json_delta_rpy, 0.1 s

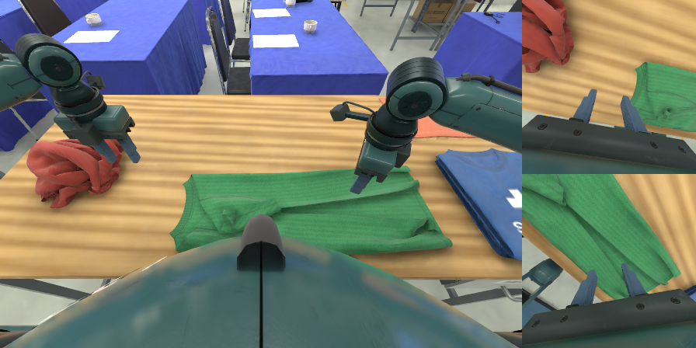R 372 -209 958, 5 -4 -100, 89 -44 6, 44. L 429 314 964, 0 0 -100, -1 -100 0, 44. Base. Head 0 52. Camera 104 0 1315, 62 0 -79, 0 -100 0

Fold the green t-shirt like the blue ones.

{"right": {"position": {"x": -2.7, "y": 21.2, "z": -0.5}, "rotation": {"roll": 0.1, "pitch": -0.1, "yaw": -3.9}}, "left": {"position": {"x": 7.1, "y": -3.9, "z": -1.5}}}
